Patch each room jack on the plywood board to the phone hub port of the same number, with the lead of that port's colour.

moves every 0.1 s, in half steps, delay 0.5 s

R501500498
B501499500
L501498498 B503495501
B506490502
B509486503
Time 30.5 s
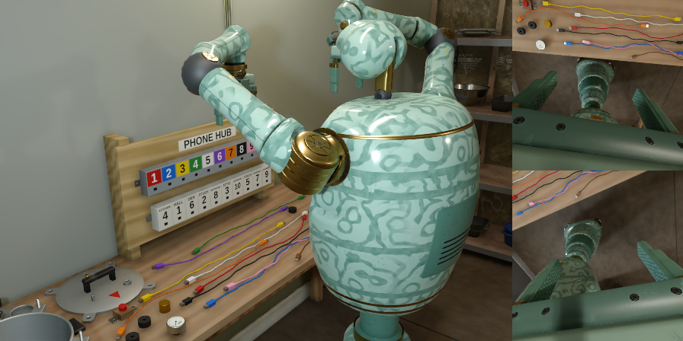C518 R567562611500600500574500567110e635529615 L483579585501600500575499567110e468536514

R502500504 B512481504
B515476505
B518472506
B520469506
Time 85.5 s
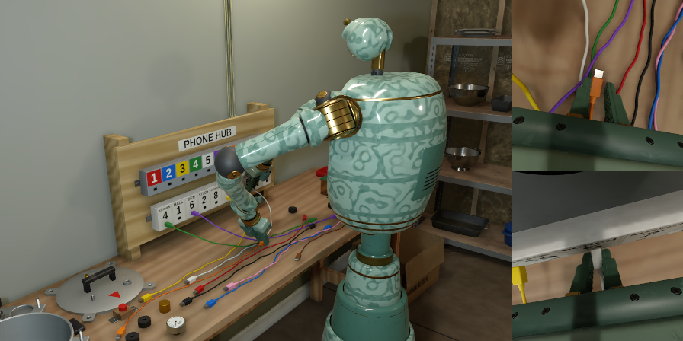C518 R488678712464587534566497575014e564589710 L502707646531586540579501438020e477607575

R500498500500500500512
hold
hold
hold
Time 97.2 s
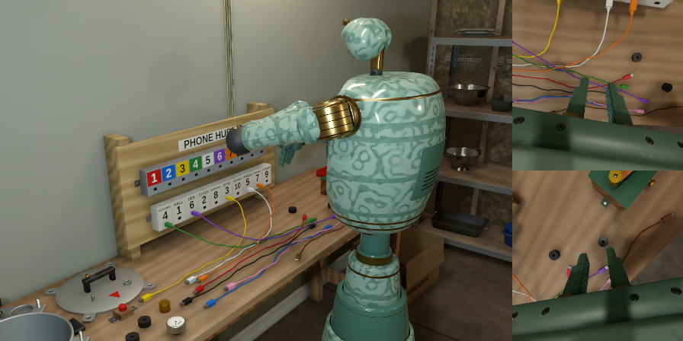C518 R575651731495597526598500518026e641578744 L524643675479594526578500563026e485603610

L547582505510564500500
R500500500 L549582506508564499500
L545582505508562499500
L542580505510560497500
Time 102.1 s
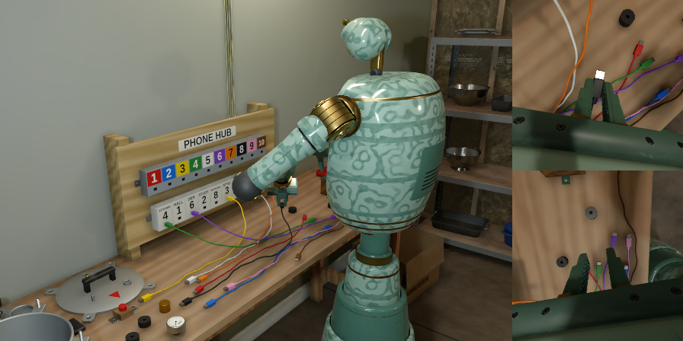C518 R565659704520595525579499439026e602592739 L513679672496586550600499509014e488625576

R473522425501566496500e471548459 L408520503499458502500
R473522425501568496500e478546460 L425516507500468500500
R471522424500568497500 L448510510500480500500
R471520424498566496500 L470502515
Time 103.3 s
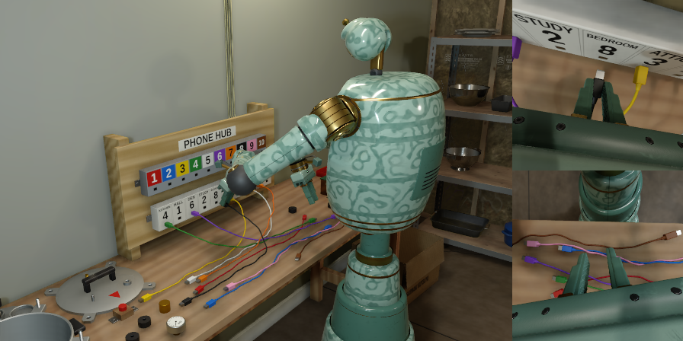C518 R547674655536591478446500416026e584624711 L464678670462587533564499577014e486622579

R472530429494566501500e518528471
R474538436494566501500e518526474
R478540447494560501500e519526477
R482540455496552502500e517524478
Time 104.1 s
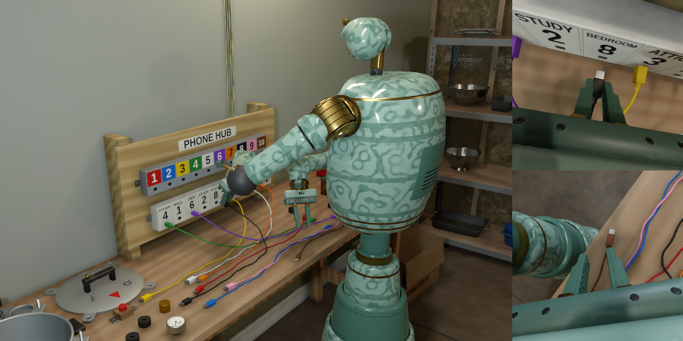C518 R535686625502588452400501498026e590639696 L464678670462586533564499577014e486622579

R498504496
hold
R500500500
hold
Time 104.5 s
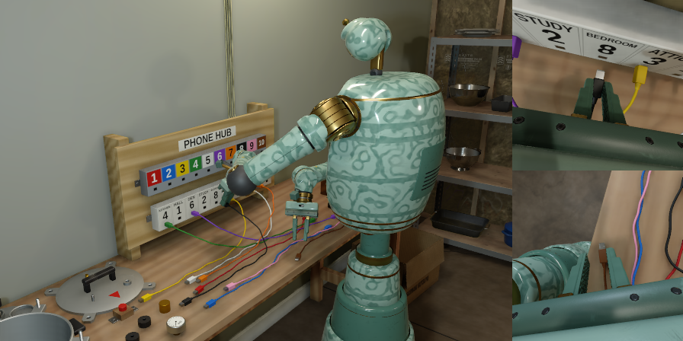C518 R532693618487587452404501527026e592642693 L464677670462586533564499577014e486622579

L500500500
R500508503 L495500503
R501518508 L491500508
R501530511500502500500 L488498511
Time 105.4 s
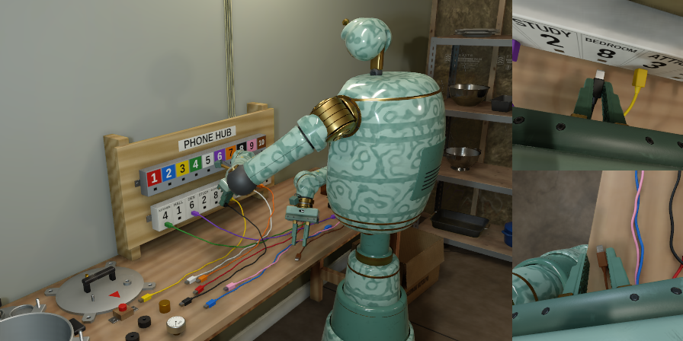C518 R531698618485587452405500531026e593643692 L463678671462586533564499577014e486622581

R500510500 L490498510
L486498512
L482498513
L480498515
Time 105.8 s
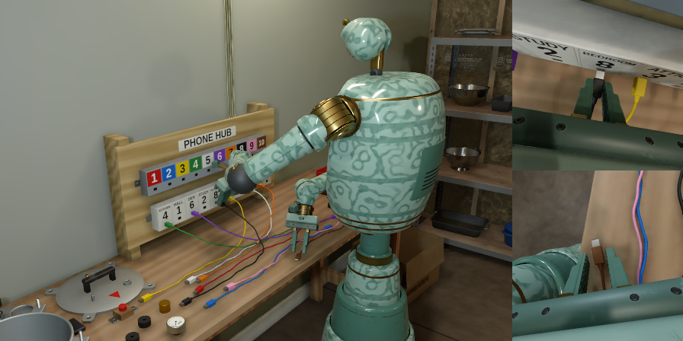C518 R531705620485587452405500531026e595644690 L460678673462586533564499577014e486622583

L479498517
L477500520
hold
L476500517
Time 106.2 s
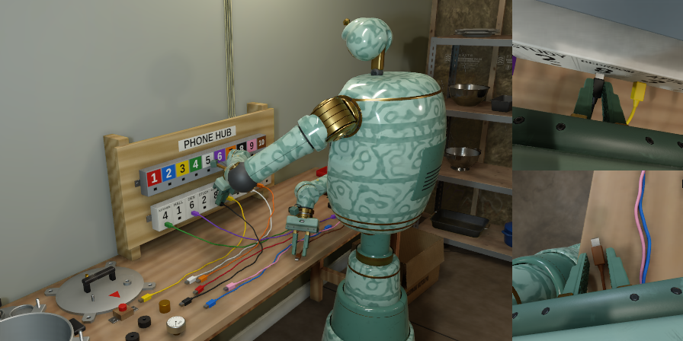C518 R531707619484587453405500531026e595644690 L459678674463587532564499577014e486621585

hold
hold
hold
hold
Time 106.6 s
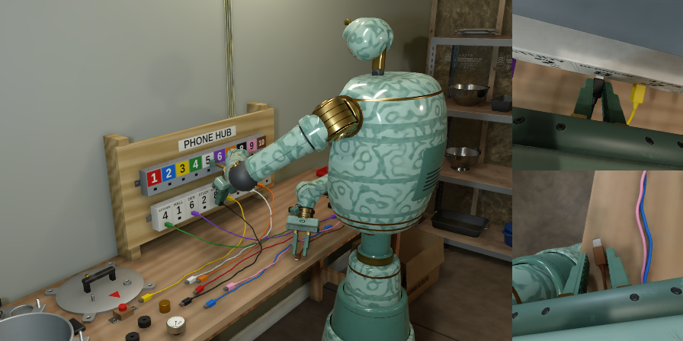C518 R532706619484587453405500531026e595644690 L459678674464588531564499577014e486621586

R496502505
R492502507
hold
hold
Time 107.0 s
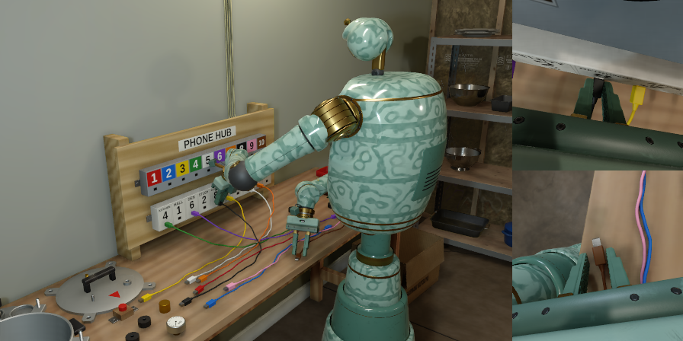C518 R532706619484587453405500531026e595644690 L458678675464588531564499577014e486621586

hold
R498502503500500500474 L492500507
L500500500
L502500497
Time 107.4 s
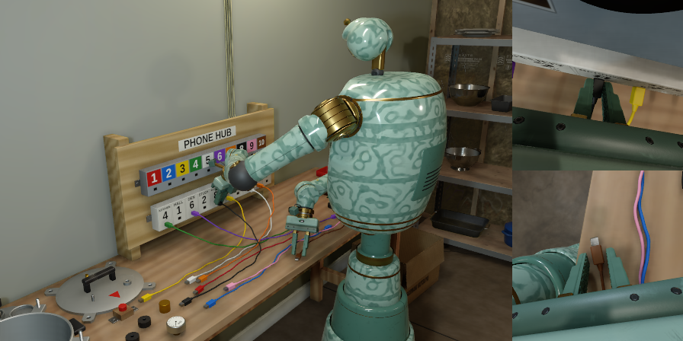C518 R531707620484587453405500531026e595644690 L458678675464588532564499577014e486621587

hold
hold
hold
R500490500500502500500
R497476500500504500500
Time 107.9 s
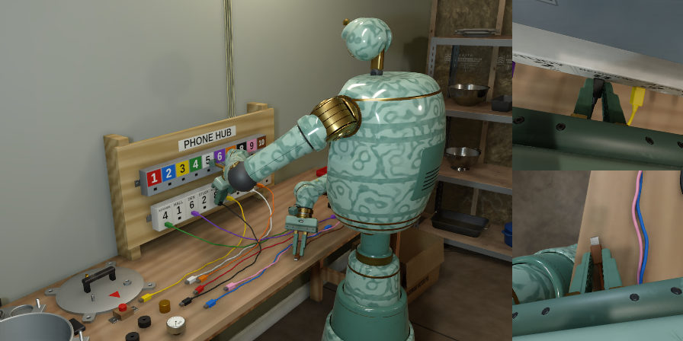C518 R530707620484587453405500531014e595644690 L458678675462587533564499577014e486622585

R488454503500508500500
R474440507498514499500
R445442515498524499500
R420454521500534500500
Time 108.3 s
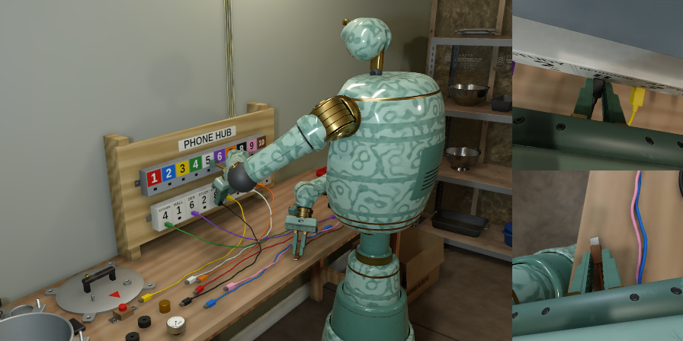C518 R530707620484587453405500531014e595644690 L458678675462586533564499577014e486622585

R410480523500540500500 L502498497
R417508521500540500500
R439532515500532500500e483500463
R461544510502524501500
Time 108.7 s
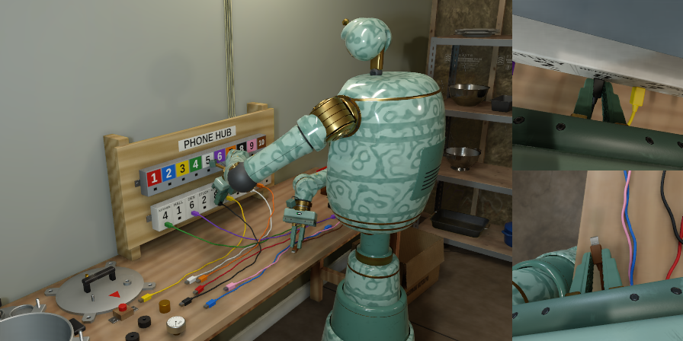C518 R526697622480586454408500539014e592642692 L458678675462586533564499577014e486622585

R483548505502518501500
R494544501502512501500
R500536500502508501500
R501526498500506500500
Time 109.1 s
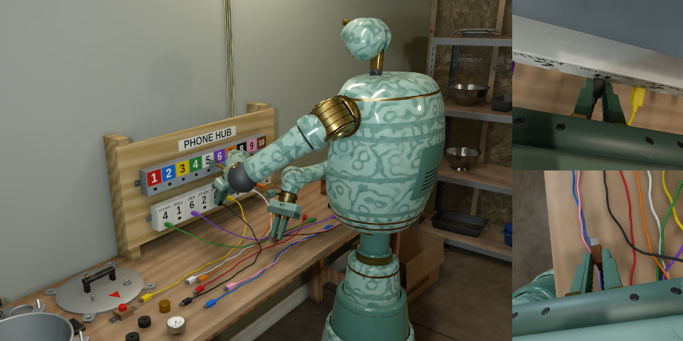C518 R508695626469587460422501563014e586641685 L458678675462586533564499577014e486622585

R503516500500504500500
hold
R501500498
hold
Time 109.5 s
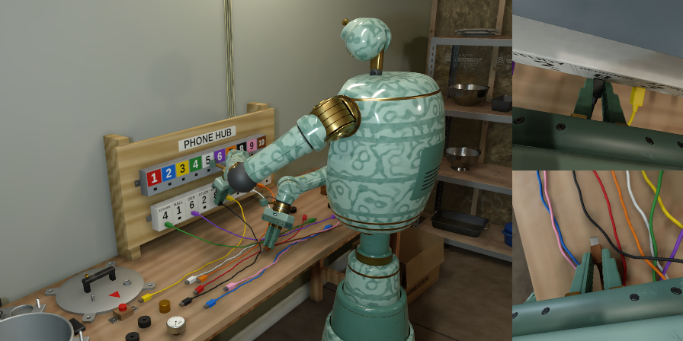C518 R504704627465587465430501571014e587643679 L458678675462586533564499577014e486622585

hold
hold
hold
R504498495
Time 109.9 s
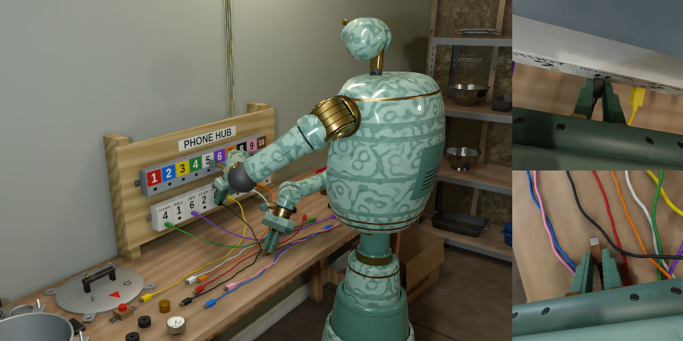C518 R504707627464587466432500573014e587643678 L458678675462586533564499577014e486622585

R505498494
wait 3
R502500501500500500512 L502498497498500499512
hold
hold
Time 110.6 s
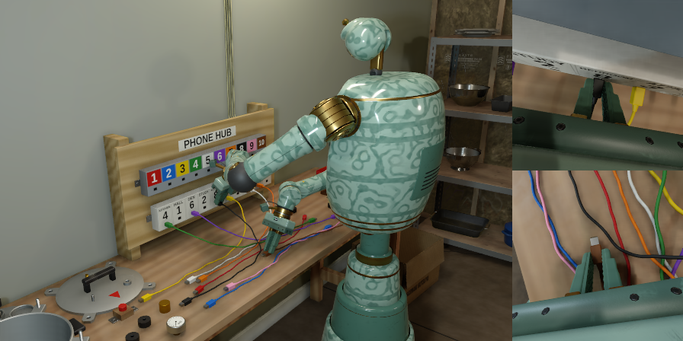C518 R505707627464587466432500573014e588643678 L458678675462586533564499577014e486622585

hold
R500494500
R501482498
R502464501500498500500
R509442507500490500500
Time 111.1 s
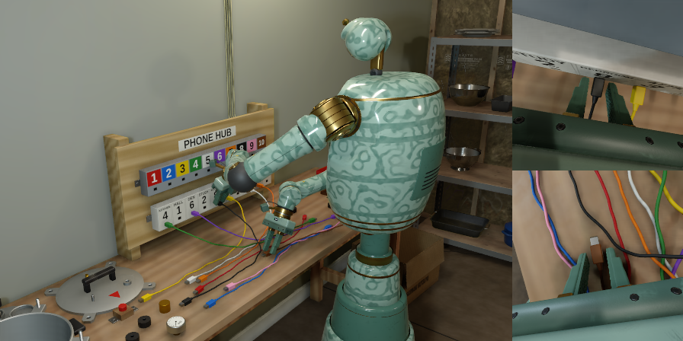C518 R505707627464587466432500573026e588643678 L458678674462587533564499577026e486622585

R520436516500480500500
R536456529500464500500
R550478540500450500500
R559488547500440500500
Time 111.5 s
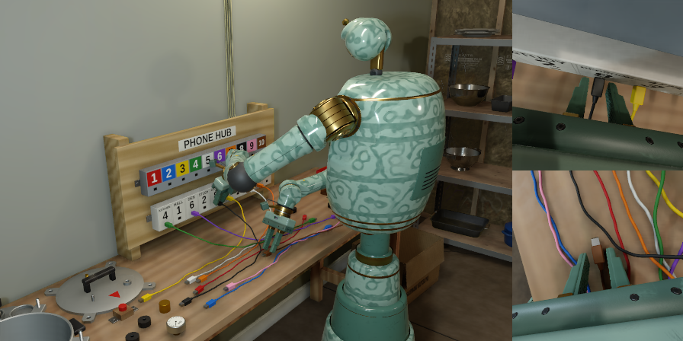C518 R505703627464587465431500573026e588643680 L458678674462587533564499577026e486622585

R563490553500434500500 L504496498
R566490555500432500500 L509486492
R568490556502432501500 L519474482500498500500
R569490555502432501500 L537458466500492500500
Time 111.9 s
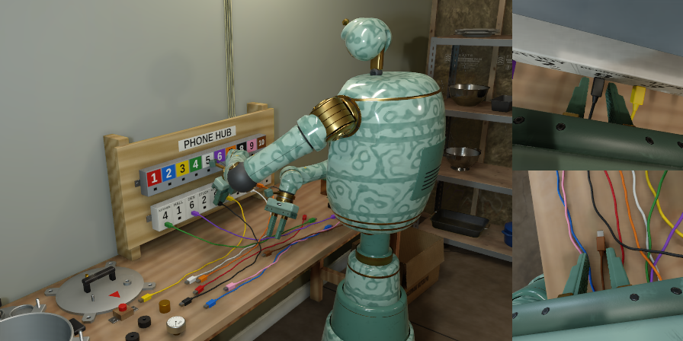C518 R512693632473587458416500554026e589640693 L458678674462587533564499577026e486622585

R568492556501432498500 L558458446499480502500e494498462
R568490559501430498500 L576478427499464502500e507512462
R565488562500430500500 L586502415500450500500e522532469
R563486563500430500500 L592516407500442500500e538548474
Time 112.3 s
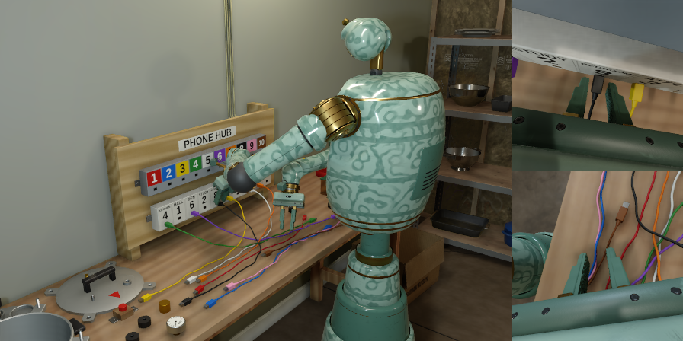C518 R526691644495587451400499509026e590633707 L460675673462587533564499577026e485621583

R563488563502432501500 L593528403499438502500e550558479
R561486564502432501500 L594538401497436500500e563564479
R563486563501430498500 L588548406498438499500e582574474
R561486564501430498500 L575560419500442500500e612584469
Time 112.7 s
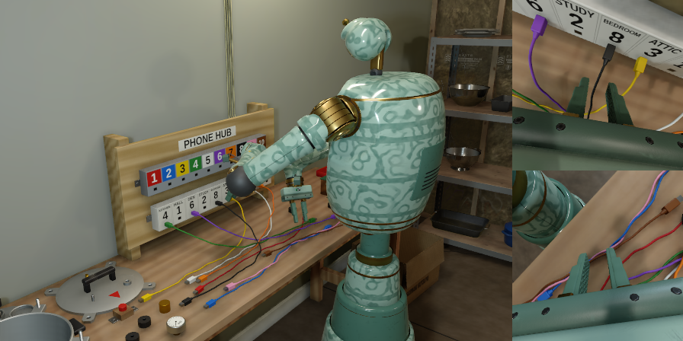C518 R540689656519587455408499460026e589624717 L475671659455587523544499590026e487624575

R560486566500432500500 L561568433499446502500e623578470
R560488566502432501500 L543568452497454500500e608556483
R560490566502430501500 L526560470497466500500e577534493
R560492566500430500500 L515544484499478502500e547518499
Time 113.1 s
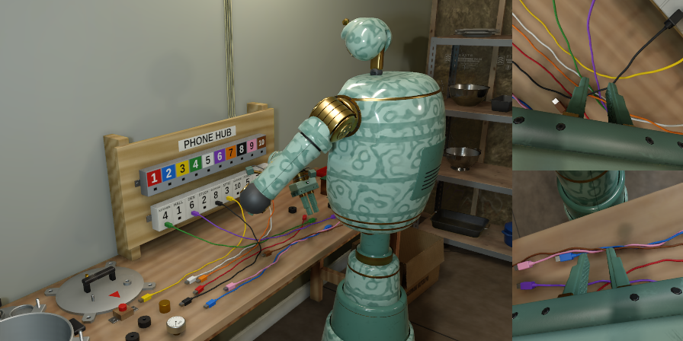C518 R553686670538588470439500421026e588614724 L494678639450587501501499600026e500637569

R560492566500432500500 L507526491500486500500e524508502
R561494564500432500500 L502510497e510504500
R558494562500434500500
R552494557500440500500
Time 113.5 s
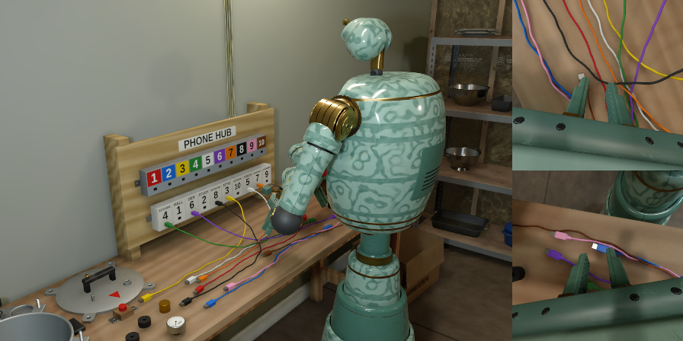C518 R565684683546588492484500401026e589604730 L504692628453587484468500595026e521649565

R544494548502448501500
R536496539500458500500
R526498528500470500500
R518498519501480498500
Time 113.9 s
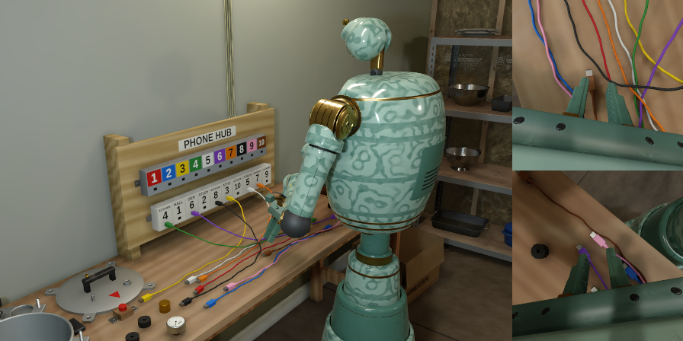C518 R578682697544588515533499405026e592594735 L505695627454587481462500592026e524651565

R510498510501488498500
hold
hold
L501508496500500500508
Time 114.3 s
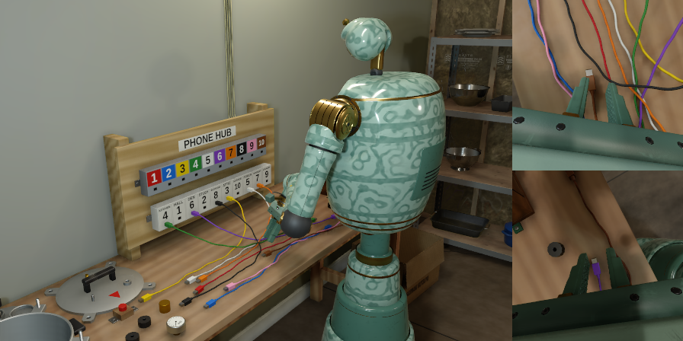C518 R585682705537589528560500420026e596588738 L505695627454587481462500593026e524650565

L499518492e499498492
L496530489e503500490
L496538486500498503500e506500489
L499536492e505500494
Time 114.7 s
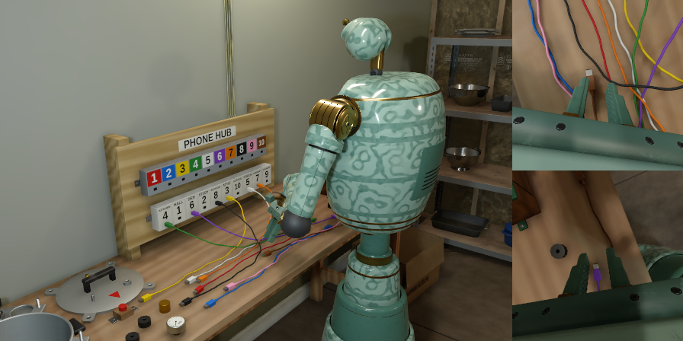C518 R587681707536588530565500424026e596587738 L505695627454587481462500593026e524650565

L500530497e504500498
L500524500e506502499
L501518498e506502499
L501510498e504502498
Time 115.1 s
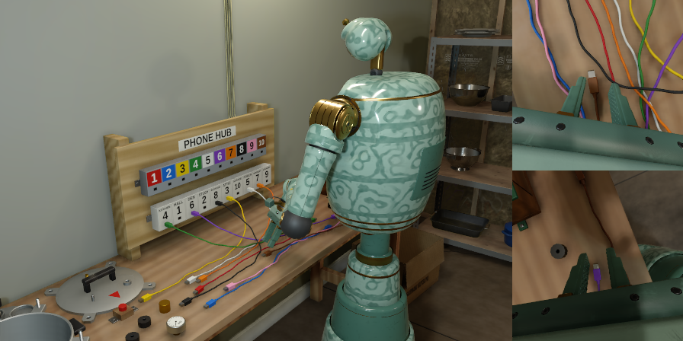C518 R587681707536588530565500424026e596587738 L504701625454586480462500592034e525650563

hold
L500500500
hold
L500500500500500500466
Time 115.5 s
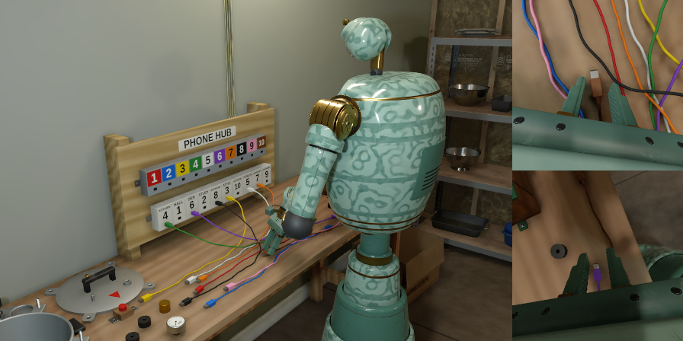C518 R587681707536588530564500424026e596587738 L504707624453586480461500592034e526651563

hold
hold
hold
hold
hold
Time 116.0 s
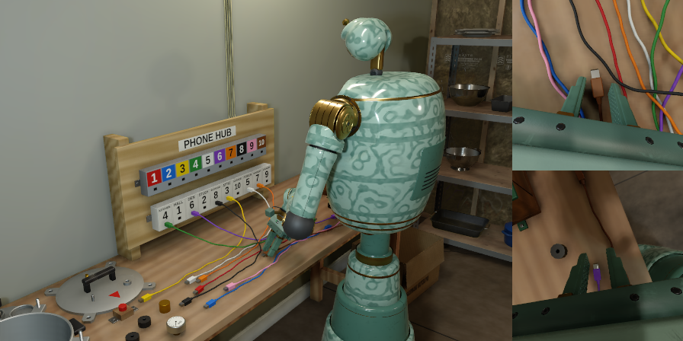C518 R587681707536588530564500424026e596587738 L504707624453586481461500592032e526651563

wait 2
L500486503500504500500e510502497
L499470507500510500500e522506495
L498444516500518500500e532508495
L495420522500526500500
L490396528500534500500
